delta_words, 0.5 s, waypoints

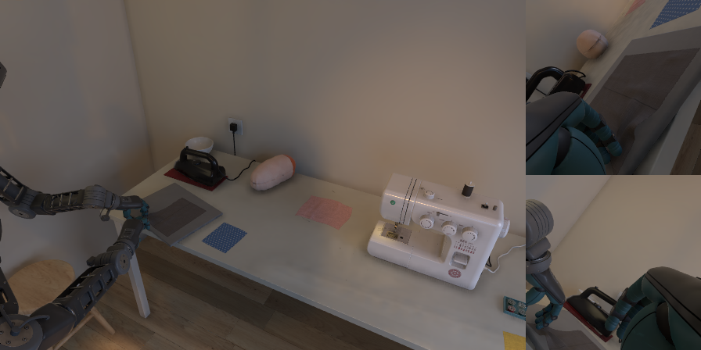R -418 851 949, 6 74 67, 6 -67 74, 28, tips 15 26 124, 21 68 125, 4 68 125, -13 68 122. L -504 971 1178, 4 96 28, -85 18 -50, 27, tips 15 -26 124, 21 -68 125, 4 -68 125, -12 -68 121. Base. Camera 1735, 0 54 84, 100 0 0

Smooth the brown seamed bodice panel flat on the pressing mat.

R right 0 open 1t500500500i500500500m500500500r500500500 L left 7 down 2 away 7 close 1t500500500i500500500r500500501 B500500500
